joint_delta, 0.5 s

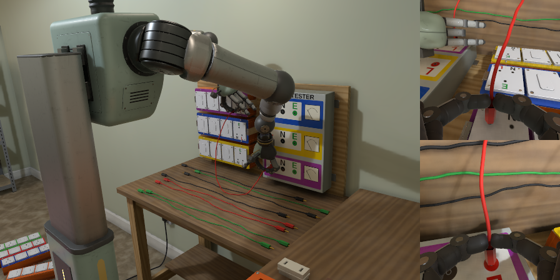R joints 68 21 -95 64 -50 -14 35, 652 -86 80, 25 19 -95, -6 98 18, 0, tips 0 -11 128, 23 90 139, 0 7 130, -23 90 139. L joints 100 23 -105 85 -63 1 62, 651 67 314, 26 -17 -95, 4 98 -17, 1, tips 0 12 129, 23 -90 139, 0 -7 130, -23 -90 139. Torso joints 892. Base. Camera -456 -908 626, 67 69 -28, 70 -71 -6

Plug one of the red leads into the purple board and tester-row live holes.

R506475500444499525480499t500510494i500488505m500481487r500493504 L499480497447502520473499t500488493i500512506m500516490r500508505 B500500500
